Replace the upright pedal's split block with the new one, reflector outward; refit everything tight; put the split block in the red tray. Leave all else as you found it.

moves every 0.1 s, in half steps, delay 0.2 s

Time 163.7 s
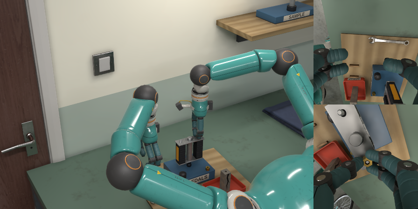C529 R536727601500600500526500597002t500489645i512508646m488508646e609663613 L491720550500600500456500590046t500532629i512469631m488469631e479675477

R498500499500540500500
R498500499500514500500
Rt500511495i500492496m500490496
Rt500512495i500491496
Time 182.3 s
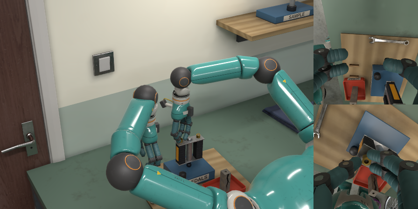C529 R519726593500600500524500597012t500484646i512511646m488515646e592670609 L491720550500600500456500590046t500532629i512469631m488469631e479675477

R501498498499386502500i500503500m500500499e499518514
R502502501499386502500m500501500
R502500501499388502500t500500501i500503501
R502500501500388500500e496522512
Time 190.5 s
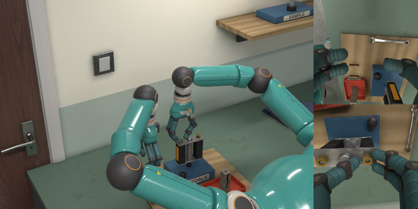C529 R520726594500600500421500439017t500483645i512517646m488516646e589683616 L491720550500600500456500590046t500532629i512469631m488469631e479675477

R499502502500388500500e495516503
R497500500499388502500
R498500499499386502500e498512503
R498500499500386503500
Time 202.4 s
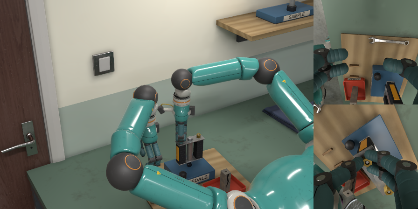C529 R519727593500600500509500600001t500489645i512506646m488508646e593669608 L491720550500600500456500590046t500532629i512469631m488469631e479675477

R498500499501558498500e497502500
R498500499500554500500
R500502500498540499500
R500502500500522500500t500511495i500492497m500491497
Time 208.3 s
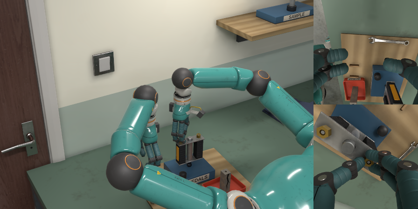C529 R520727595500600500450500413002t500490645i512507646m488512647e589685617 L491720550500600500456500590046t500532629i512469631m488469631e479675477

Rt500513494i500493497m500487495
hold
R500500500500502500500
R501500498500512500500
R500500497500526500500
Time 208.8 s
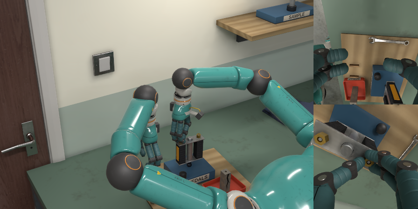C529 R520727595500600500446500416002t500490645i512507646m488511647e590684617 L491720550500600500456500590046t500532629i512469631m488469631e479675477

R500500497500544500500
R500500497500558497500
R500500497500556497500
R500502497500542500500i500498498m500486494
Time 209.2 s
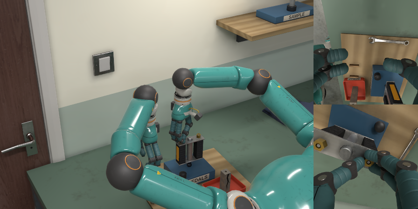C529 R520727594500600500428500431001t500490645i512506646m488512647e590684617 L491720550500600500456500590046t500532629i512469631m488469631e479675477

R500502497500522500500t500514493i500503501m500485494
hold
hold
R498502499500500500500t500511495m500488495
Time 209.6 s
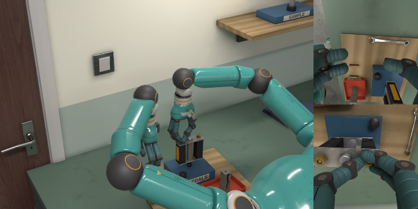C529 R521727594500600500413500451000t500490645i512501643m488512647e590683617 L491720550500600500456500590046t500532629i512469631m488469631e479675477

Rt500504499i500501501m500496499
Rt500499500i500501500m500501500
Rt500498500i500502500m500502500
Rt500497499i500504500m500503499
R500502500t500496500i500506501m500504500
Rt500493500i500515503m500507500
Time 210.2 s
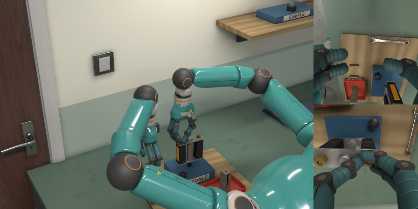C529 R520727594500600500413500451002t500488646i512501642m488514647e590683617 L491720550500600500456500590046t500532629i512469631m488469631e479675477

Ri500519504
Ri500521505
Rt500495501i500516504m500500499
R502498501i500503501m500498500
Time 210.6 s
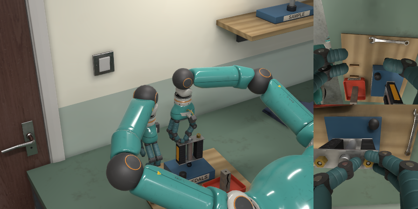C529 R520727594500600500413500451016t500484645i512514645m488520647e590683617 L491720550500600500456500590046t500532629i512469631m488469631e479675477

R501482498t500495501i500496500m500497500e503484492
R502466491t500488501i500500499m500504500
R502470463500504500500t500489501i500503500m500506500
R500490436500508500500t500494500i500505500
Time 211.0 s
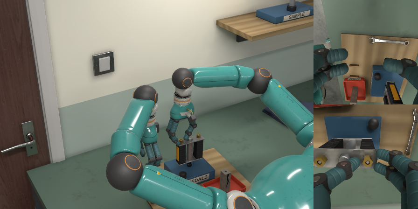C529 R520725594500600500413500451022t500480645i512521647m488519647e590680615 L491720550500600500456500590046t500532629i512469631m488469631e479675477

R501530442500508500500t500499500
R500568462500506500500
R501596486e493538518
R501606496e497540520
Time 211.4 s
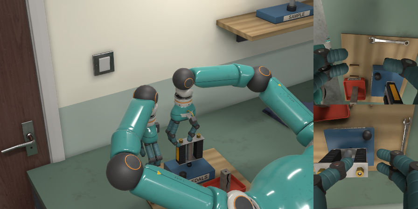C529 R520727583500600500411500455035t500473646i512525647m488525647e587682613 L491720550500600500456500590046t500532629i512469631m488469631e479675477

R501590498
R501564498
R500534500
hold
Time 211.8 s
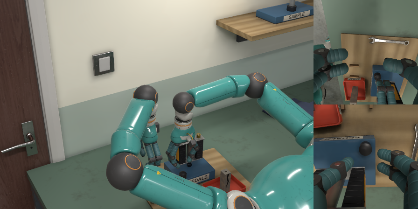C529 R521747582500600500410500456035t500473646i512525647m488525647e586689617 L491720550500600500456500590046t500532629i512469631m488469631e479675477

hold
hold
R503512500
R504526498t500504500i500497500m500497500
R504530498t500504499i500496499m500497499
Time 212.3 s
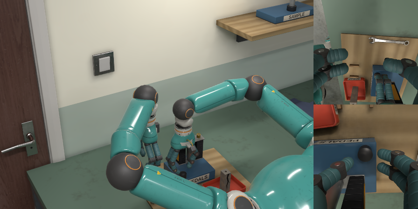C529 R521749581500600500410500456035t500473646i512525647m488525647e586691617 L491720550500600500456500590046t500532629i512469631m488469631e479675477

R501526498t500503500i500497500m500497500
R500516500t500505499i500496499m500496499
Rt500500501i500499500m500501500
Rt500500501m500500501
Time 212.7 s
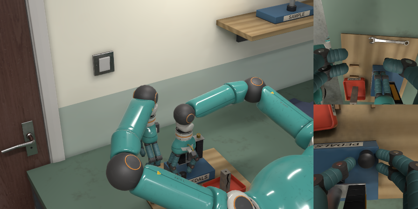C529 R521755581500600500410500456027t500477645i512522647m488522646e586693618 L491720550500600500456500590046t500532629i512469631m488469631e479675477

Rt500503500i500497500m500497500
Rt500506499i500496500m500496500
Rt500506499i500496500m500495500
Rt500503500i500496500m500498500
Rt500499500i500499500m500500499
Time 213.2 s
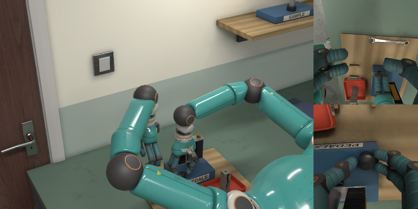C529 R521756581500600500410500456021t500481646i512518646m488520647e586693618 L491720550500600500456500590046t500532629i512469631m488469631e479675477

Rt500505498i500497499m500496498
Rt500510496i500494498m500492498
Rt500512495i500493497m500491497
Rt500511496m500492498
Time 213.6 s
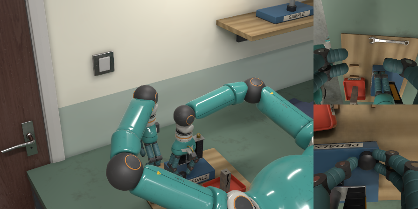C529 R521755581500600500410500456020t500481645i512517646m488519646e586693618 L491720550500600500456500590046t500532629i512469631m488469631e479675477

Ri500493497m500491497
Ri500493498
Rt500508497i500495498m500493498
hold
